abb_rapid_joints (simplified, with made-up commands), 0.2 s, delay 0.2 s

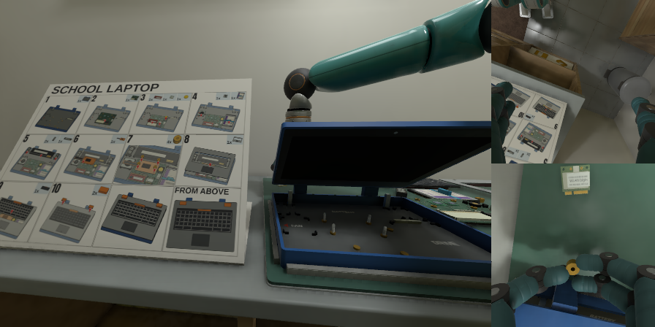R joints 107 70 -83 94 97 -81 138, 547 -248 39, 0 0 -100, 0 -100 0, 4, tips 0 -13 129, 12 11 131, -12 6 129. L joints 77 99 -17 119 117 -112 -39, 366 343 242, 0 0 -100, 1 100 0, 126, tips 0 75 145, 12 -74 147, -12 -74 147. Torso joints 401. Base. Camera 188 -23 164, 95 -25 -18, -25 -97 0
T_ROB_R: MoveAbsJ [106.6,69.8,-82.7,93.9,96.6,-80.7,137.5], v10, fine, tool0;
T_ROB_R: g_MoveTo 3.9;
T_ROB_R: Set_thumb [0.0,-12.7,129.1];
T_ROB_R: Set_index [11.5,10.9,130.7];
T_ROB_R: Set_middle [-11.5,5.7,129.5];
T_ROB_L: MoveAbsJ [77.2,99.1,-17.0,118.9,117.1,-112.3,-39.1], v10, fine, tool0;
T_ROB_L: g_MoveTo 126.1;
T_ROB_L: Set_thumb [0.0,75.1,145.5];
T_ROB_L: Set_index [11.5,-74.0,146.6];
T_ROB_L: Set_middle [-11.5,-74.0,146.6];
Set_torso [401.0];
Set_base [0.0,0.0,0.0];

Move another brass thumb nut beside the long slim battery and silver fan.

T_ROB_R: MoveAbsJ [103.5,83.0,-82.9,96.9,98.5,-79.5,126.7], v300, fine, tool0;
T_ROB_R: g_MoveTo 0.1;
T_ROB_R: Set_thumb [0.0,-10.7,128.1];
T_ROB_R: Set_index [11.5,7.3,129.1];
T_ROB_R: Set_middle [-11.5,5.6,129.5];
T_ROB_L: MoveAbsJ [76.9,99.2,-17.1,118.9,117.0,-112.1,-39.2], v10, fine, tool0;
Set_base [0.0,-0.2,0.0];
